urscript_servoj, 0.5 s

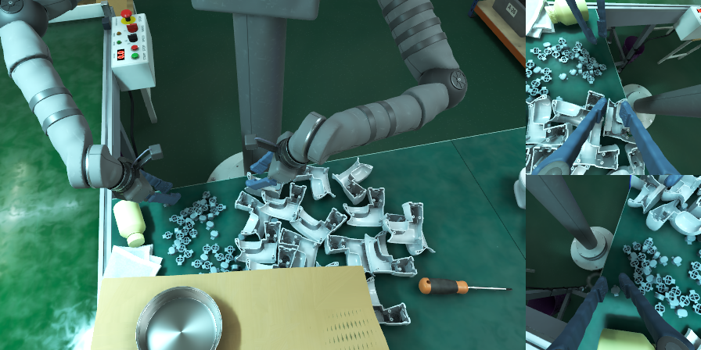R joints 80 34 -109 77 -84 81 -128, 495 -147 39, -37 34 -87, 69 73 0, 23. L joints 47 37 -59 104 -124 95 -68, 447 62 91, -17 -50 -85, -99 9 14, 26. Camera 980 165 872, -57 -9 -82, -16 99 0
servoj([1.4005, 0.5964, -1.9068, 1.3504, -1.4615, 1.4186, -2.2303]) # right
rq_move(208) # right
servoj([0.8240, 0.6545, -1.0337, 1.8116, -2.1701, 1.6578, -1.1807]) # left
rq_move(202) # left

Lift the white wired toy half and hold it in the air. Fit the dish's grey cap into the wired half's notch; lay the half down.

servoj([1.3702, 0.5719, -1.9109, 1.3021, -1.4622, 1.4133, -2.2709]) # right
servoj([0.7776, 0.6405, -1.0547, 1.7698, -2.1856, 1.5994, -1.2007]) # left
rq_move(206) # left
